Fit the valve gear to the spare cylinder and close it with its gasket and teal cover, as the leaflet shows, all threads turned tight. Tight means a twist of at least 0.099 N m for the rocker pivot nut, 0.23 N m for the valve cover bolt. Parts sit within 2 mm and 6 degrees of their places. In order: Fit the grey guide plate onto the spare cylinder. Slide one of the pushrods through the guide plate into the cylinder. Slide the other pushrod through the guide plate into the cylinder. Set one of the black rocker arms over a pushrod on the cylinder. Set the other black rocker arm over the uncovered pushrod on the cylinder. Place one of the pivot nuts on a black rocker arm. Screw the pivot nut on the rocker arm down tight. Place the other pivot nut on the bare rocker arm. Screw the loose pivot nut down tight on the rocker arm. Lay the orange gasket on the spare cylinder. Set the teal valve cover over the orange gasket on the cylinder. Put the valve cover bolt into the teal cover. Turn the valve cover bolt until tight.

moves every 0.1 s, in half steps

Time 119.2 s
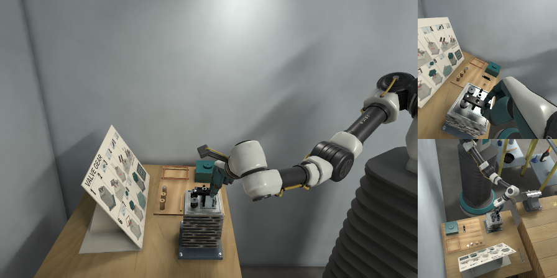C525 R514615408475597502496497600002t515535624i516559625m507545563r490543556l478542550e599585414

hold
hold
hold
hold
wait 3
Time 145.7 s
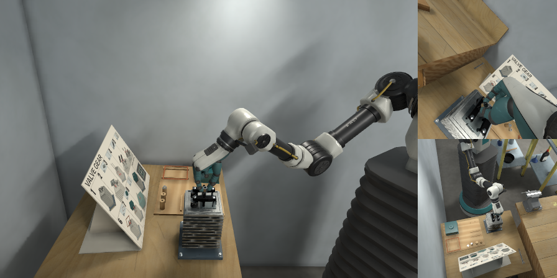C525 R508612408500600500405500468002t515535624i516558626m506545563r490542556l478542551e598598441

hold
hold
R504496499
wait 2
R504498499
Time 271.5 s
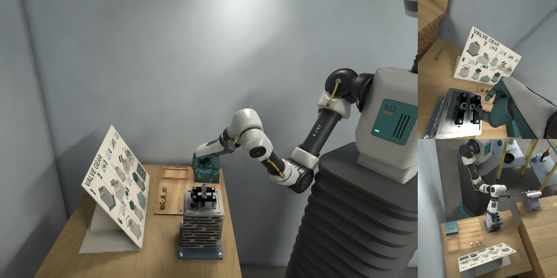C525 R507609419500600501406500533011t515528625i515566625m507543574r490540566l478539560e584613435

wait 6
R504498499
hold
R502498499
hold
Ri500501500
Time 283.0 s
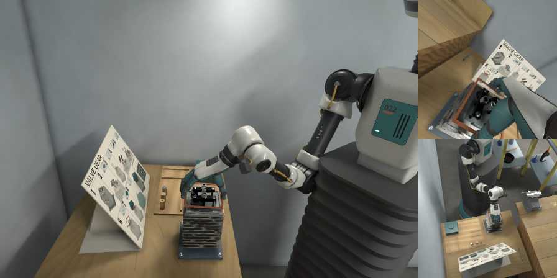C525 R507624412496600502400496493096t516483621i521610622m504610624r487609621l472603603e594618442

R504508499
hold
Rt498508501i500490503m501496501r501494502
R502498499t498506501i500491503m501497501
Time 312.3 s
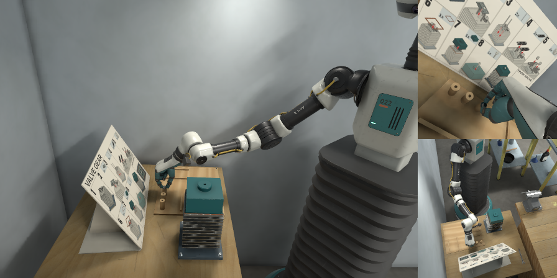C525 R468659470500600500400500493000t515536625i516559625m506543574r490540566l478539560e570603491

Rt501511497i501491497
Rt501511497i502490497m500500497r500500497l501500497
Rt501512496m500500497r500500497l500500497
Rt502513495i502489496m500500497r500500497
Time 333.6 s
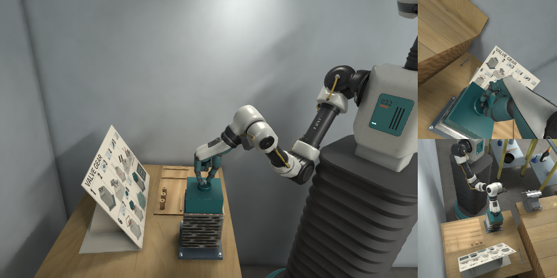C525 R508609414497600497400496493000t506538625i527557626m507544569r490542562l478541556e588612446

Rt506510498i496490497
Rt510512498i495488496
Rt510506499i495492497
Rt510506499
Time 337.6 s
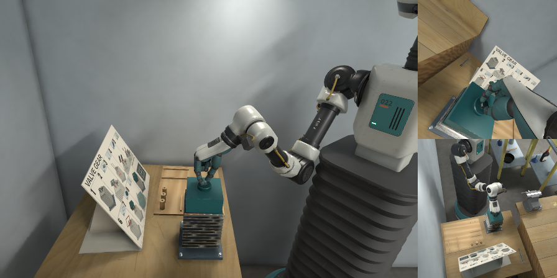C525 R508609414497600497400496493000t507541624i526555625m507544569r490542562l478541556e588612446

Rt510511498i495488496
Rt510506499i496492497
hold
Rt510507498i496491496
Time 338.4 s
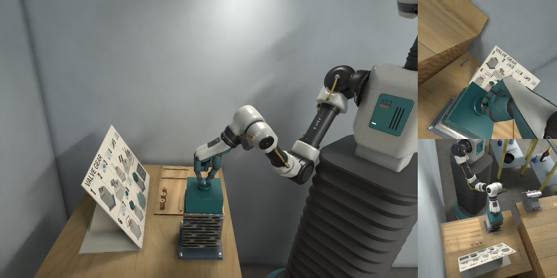C525 R508609414497600497400496493000t512538625i518557625m507544569r490542562l478541556e588612446

hold
hold
Rt504499500i498501500
Rt504496500i498504500
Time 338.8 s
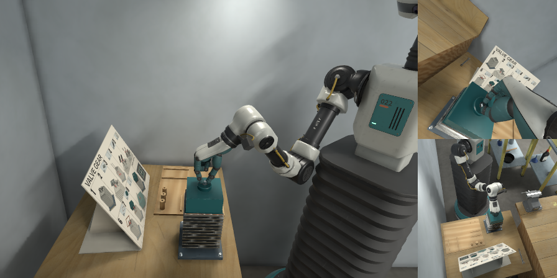C525 R508609414497600497400496493000t515536625i516558625m507544569r490542562l478541556e588612446

Rt503496500i498504500
Rt498497500i502503500
Rt492500500i507500500
Rt489504500i510497500
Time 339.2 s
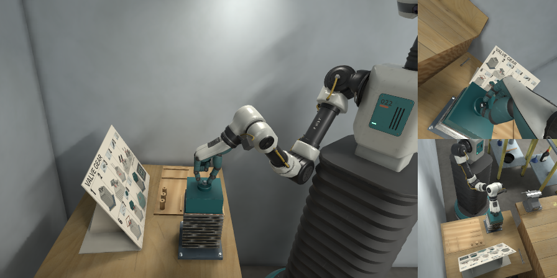C525 R508609414497600497400496493003t512534625i521561625m507544569r490542562l478541556e588612446

Rt490505500i509495500
Rt497507499i503493499
Rt505509499i497490498
Rt510512497i494488496
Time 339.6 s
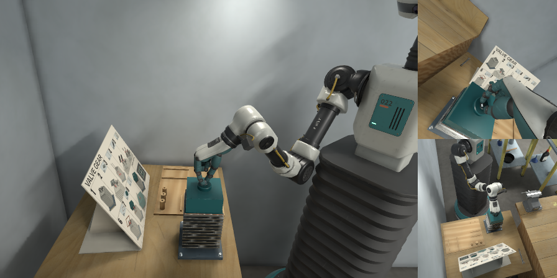C525 R508609414497600497400496493000t508542625i525554625m507544569r490542562l478541556e588612446

Rt511507499i495491497
hold
Rt510507498i497491496
Rt510508497
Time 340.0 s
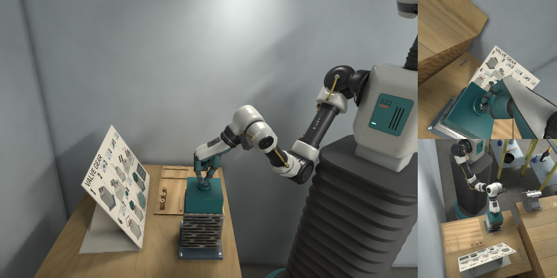C525 R507609414496600497400496493000t510541625i521556626m507544569r490542562l478541556e588612446

hold
Rt509509496i498489495
Rt509510496
Ri498488495
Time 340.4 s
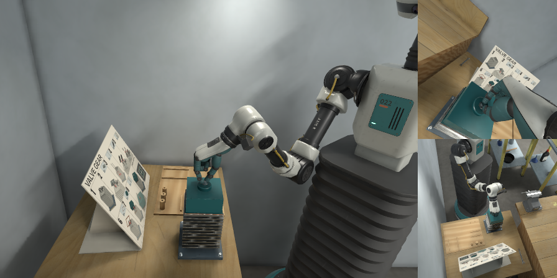C525 R507610414496600498400496493000t511541624i518556625m507544569r490542562l478541556e588612446

Ri499488496
Rt506497501i498501501
Rt506494500i499504500
Rt505493501i499506500
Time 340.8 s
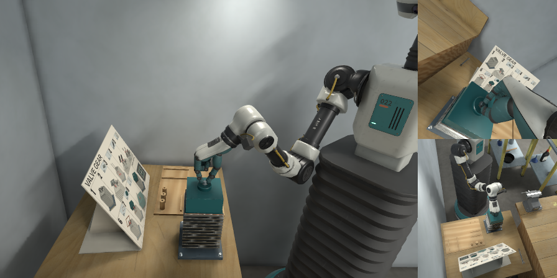C525 R508609414496600498400496493001t515536624i516559625m507544569r490542562l478541556e588612446

Rt501496500i501504499
Rt495499500i506501500
Rt490503500i509498500
Rt489505500i509495500
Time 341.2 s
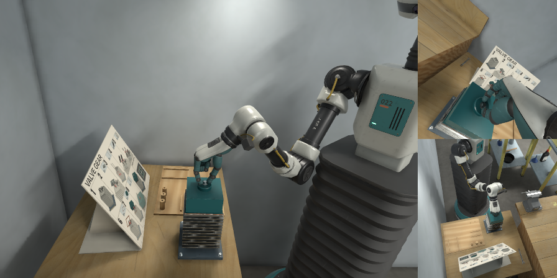C525 R508609414497600497400496493002t510535625i523560625m507544569r490542562l478541556e588612446

Rt494506500i505494500
Rt502508499i499492498
Rt509511498i496489497
Rt510511498i495488496
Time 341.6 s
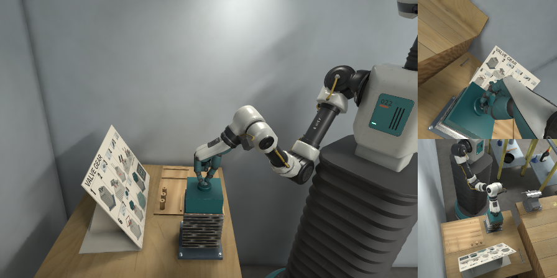C525 R508609414497600497400496493000t508542624i525554625m507544569r490542562l478541556e588612446

Rt510506499i496492498
Ri496492497
Rt510507498
Rt510509497i497490496
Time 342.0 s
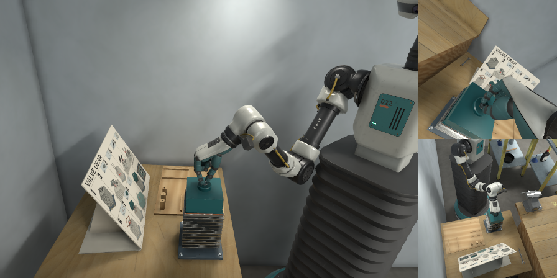C525 R507609414496600497400496493000t510540625i522555626m507544569r490542562l478541556e588612446

Rt510510496i497490495
Rt510511496i497489495
hold
Rt509513495
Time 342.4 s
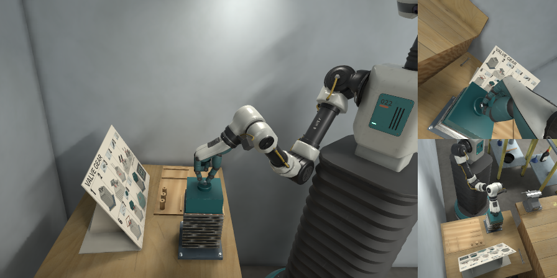C525 R508609414497600497400496493000t512538625i518557625m507544569r490542562l478541556e588612446

hold
Rt505498500i498502500
Rt504495500i498505500
hold
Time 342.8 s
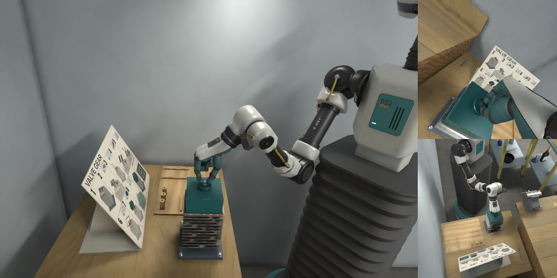C525 R508609414497600497400496493002t516535625i516560625m507544569r490542562l478541556e588612446

Rt497498500i503503500
Rt491501500i508499500
Rt489504500i511496500
Rt492506500i507494500
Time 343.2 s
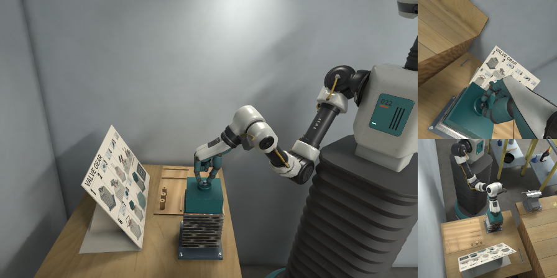C525 R508609414497600497400496493000t507536625i525559626m507544569r490542562l478541556e588612446

Rt499507500i501493499
Rt506510498i496490497
Rt510512498i495488496
Rt510507499i496492497
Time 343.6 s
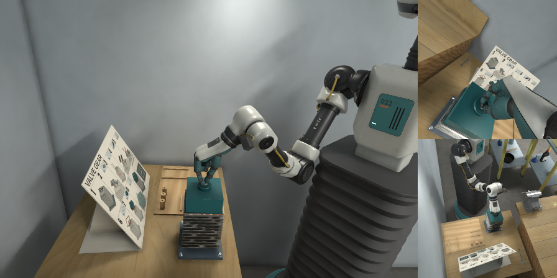C525 R508609414497600497400496493000t508542625i524554625m507544569r490542562l478541556e588612446

Rt510506499
Rt510507498
Rt510508497i497491496
Rt510509496i496490495
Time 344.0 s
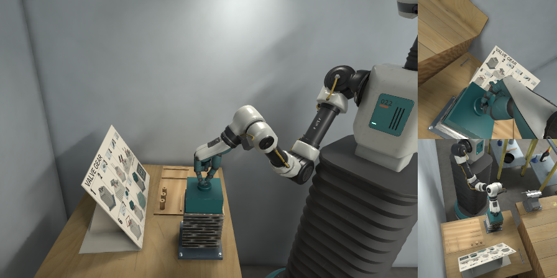C525 R508609414497600497400496493000t510540625i522556626m507544569r490542562l478541556e588612446

Rt510510496i496489495
Rt510512496
hold
hold
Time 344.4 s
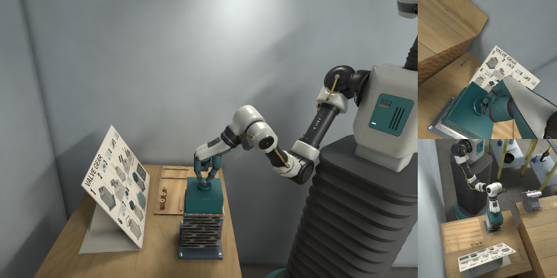C525 R508609414497600497400496493000t513538625i517557625m507544569r490542562l478541556e588612446

Rt505499500i499501500
Rt504496500i498504500
Rt503496500i498505500
Rt499497500i501503500
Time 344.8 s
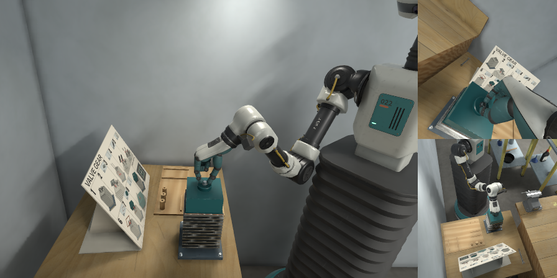C525 R508609414497600497400496493003t517534625i515561625m507544569r490542562l478541556e588612446

Rt493500500i506501500
Rt489503500i510497500
Rt490505500i510495500
Rt496506499i504494499
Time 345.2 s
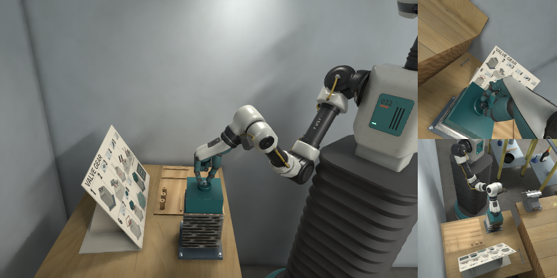C525 R508609414497600497400496493000t506537625i527558625m507544569r490542562l478541556e588612446

Rt504509499i498491498
Rt509511498i494488497
Rt511507499i495491498
hold
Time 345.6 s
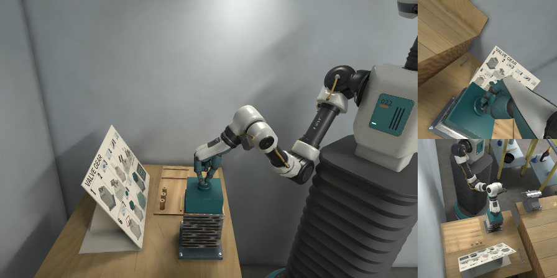C525 R508609414496600497400496493000t509541625i523555626m507544569r490542562l478541556e588612446

Rt510507498i497492496
Rt510509497
Ri498490495
Rt510511496i498489496
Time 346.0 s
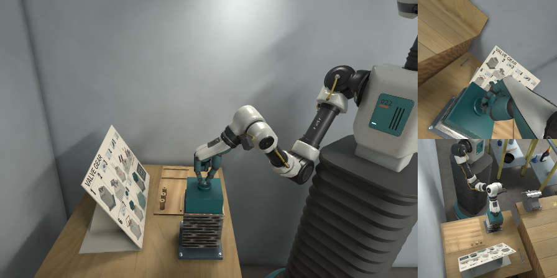C525 R508609414497600497400496493000t511539625i521556625m507544569r490542562l478541556e588612446

Ri497489495
Rt509512495i497488495
Rt509513495
Rt505500500i499500500
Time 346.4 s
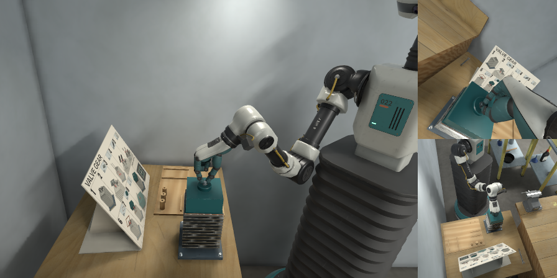C525 R508609414497600498400496493000t514538624i516557625m507544569r490542562l478541556e588612446

Rt505497500i500503500
Rt503495500i499505500
Rt501496500i500504500
R501498497t495499500i504502500
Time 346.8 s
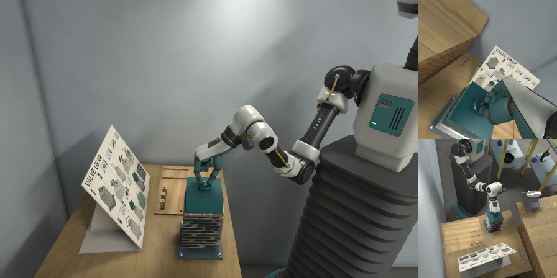C525 R508609414497600497400496493004t516534625i516561625m507544569r490542562l478541556e588612446

Rt491502500i509498500
Rt489505500i510495500
Rt493506500i507494500
Rt500507499i500493498
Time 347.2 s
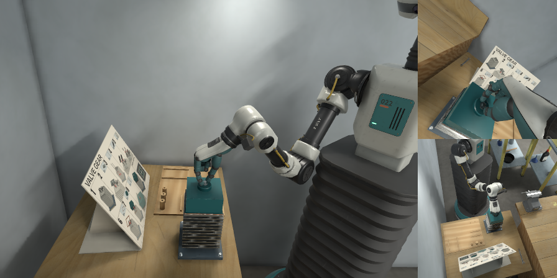C525 R508609414497600497400496493000t506538625i527556625m507544569r490542562l478541556e588612446

Rt507510498i496490497
Rt510511497i495488496
Rt510507499i496492498
Rt510507499i496492497
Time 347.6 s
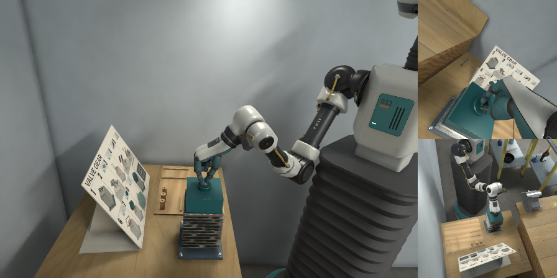C525 R507609414496600497400496493000t509541625i524554626m507544569r490542562l478541556e588612446

Rt510508498
Rt510509497i497491496
Rt510510496i497490495
Ri497489495
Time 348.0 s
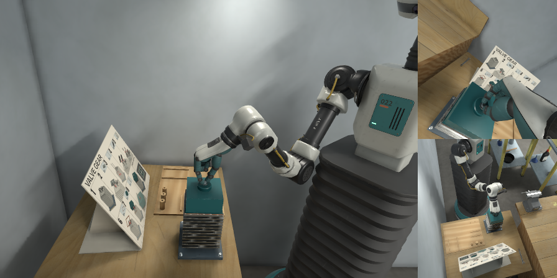C525 R507609414497600497400496493000t510539624i520556625m507544569r490542562l478541556e588612446

Rt510512496i497489495
hold
hold
Rt506498500i499502500
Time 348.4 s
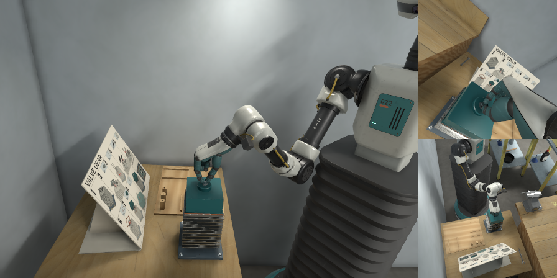C525 R507609414497600498400496493000t513539624i516556625m507544569r490542562l478541556e588612446

Rt505495500i499505500
Rt504494500i499505500
Rt500496500i503503500
Rt493500500i507500500
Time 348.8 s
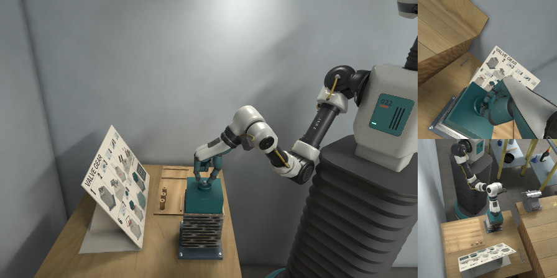C525 R508609414497600497400496493004t515534624i517561625m507544569r490542562l478541556e588612446

Rt490503500i510497500
Rt490505500i508495500
Rt497507500i503494500
Rt505509499i497491498
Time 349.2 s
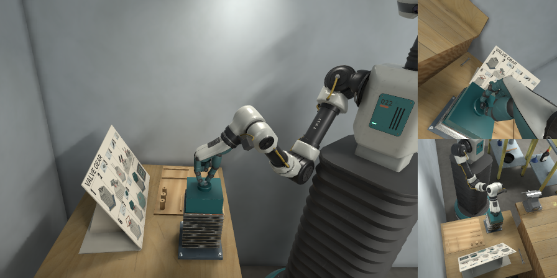C525 R508609414497600497400496493000t506540624i526555625m507544569r490542562l478541556e588612446

Rt510512498i495488496
Rt511507499i496492497
hold
Rt510507498i496492497
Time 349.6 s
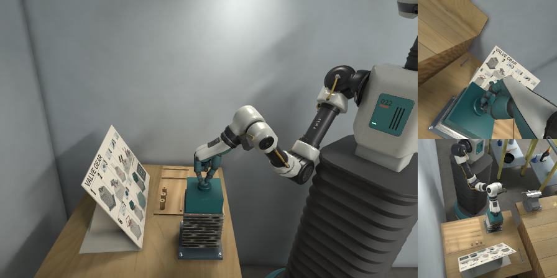C525 R508609414497600497400496493000t509541625i523554625m507544569r490542562l478541556e588612446

hold
Rt510509497i496490496
Rt510510496
Rt511511495i498489495
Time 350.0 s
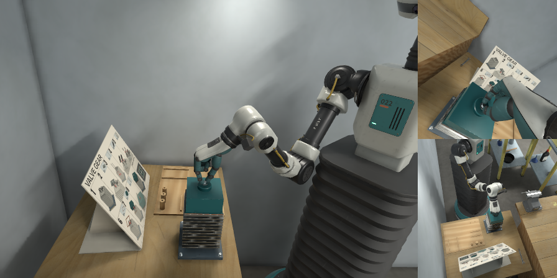C525 R507609414497600497400496493000t510539624i519556626m507544569r490542562l478541556e588612446

Rt510512495
Rt510513496
Rt506500500i498501500
Rt505497500i498504500
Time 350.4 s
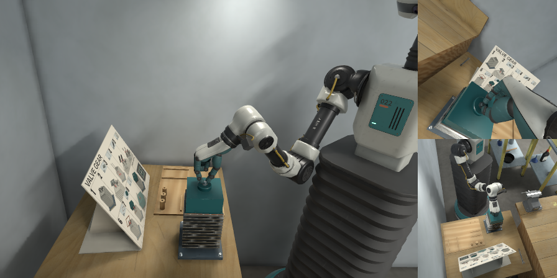C525 R508609414497600497400496493000t513537624i516558625m507544569r490542562l478541556e588612446

Rt505495500i499505500
Rt502496500i501504500
Rt495499500i505501500
Rt490502500i509498500
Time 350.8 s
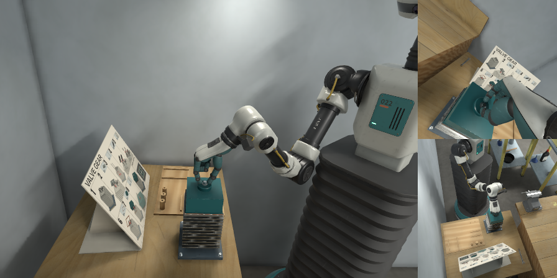C525 R508609414497600497400496493004t514534624i519561625m507544569r490542562l478541556e588612446

Rt489505500i510495500
Rt494506500i505494499
Rt502508500i499492499
Rt508511499i495489497
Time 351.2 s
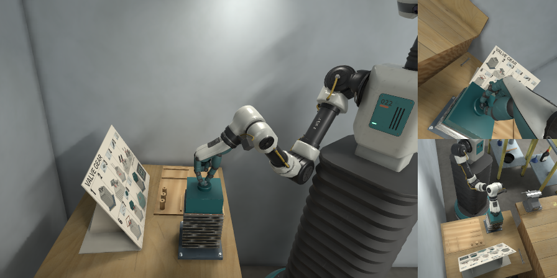C525 R508609414497600497400496493000t507541624i525554625m507544569r490542562l478541556e588612446

Rt510511498i495488497
Rt510506499i496492498
Rt510507498i496492497
Ri497492496
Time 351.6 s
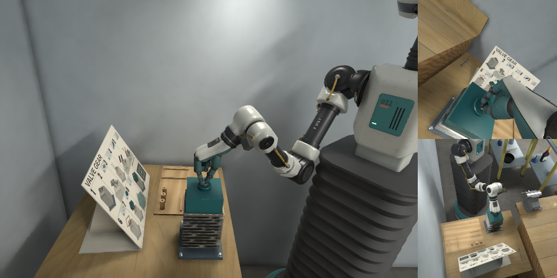C525 R507609414496600497400496493000t509540625i522555626m507544569r490542562l478541556e588612446

Rt510509496i497491495
Rt510511496
Ri497489496
Rt510512496i498488496
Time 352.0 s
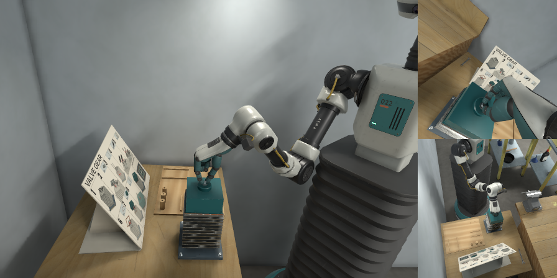C525 R508609414497600497400496493000t511539624i518557626m507544569r490542562l478541556e588612446

hold
R504498499
Rt504497500i500503500
Rt503494500i499506500
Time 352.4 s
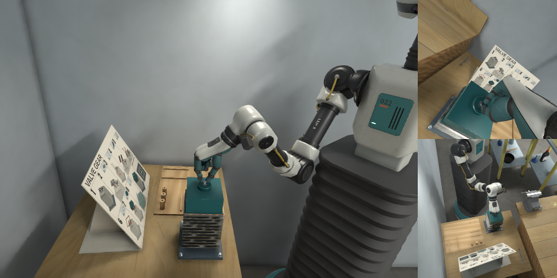C525 R508610415497600498400496493000t515538624i516557625m507544569r490542562l478541556e588612446

Ri500506500
Rt498496500i504503500
Rt492500500i508499500
Rt489503500i510496500
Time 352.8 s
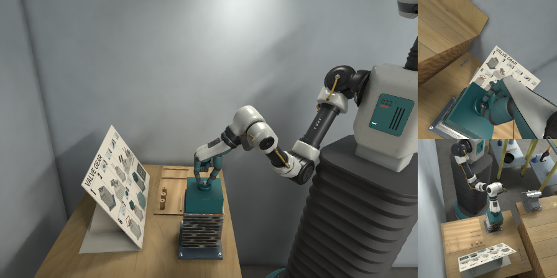C525 R508609414497600497400496493002t512535624i522561626m507544569r490542562l478541556e588612446

Rt491505500i507494499
Rt498507500i501493499
Rt506510499i496490497
Rt510512498i495488497
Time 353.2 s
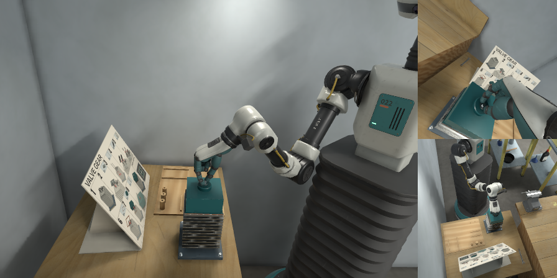C525 R508609414497600497400496493000t507541624i525555625m507544569r490542562l478541556e588612446

Rt511507499i496491497
hold
Rt510507498i496491496
Rt510508497
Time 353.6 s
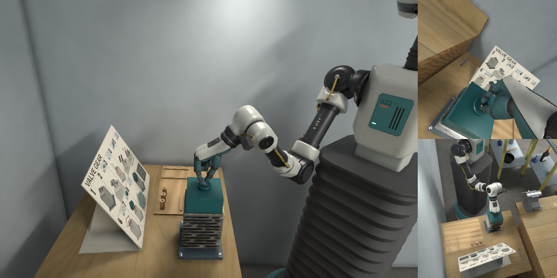C525 R507609414496600497400496493000t509541625i522556626m507544569r490542562l478541556e588612446

Rt510509496i496490495
Rt510510496i497489495
Rt510511496
hold
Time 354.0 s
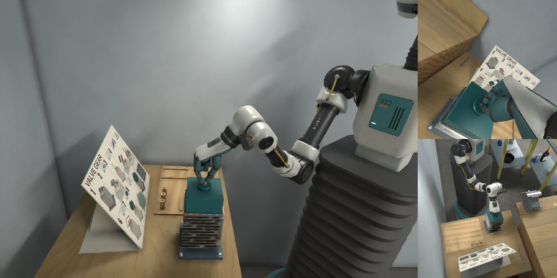C525 R507610414497600498400496493000t511540624i518556625m507544569r490542562l478541556e588612446

Ri500488496
Rt506497501i498501500
Rt506494501i498504500
Rt505493501i499505500
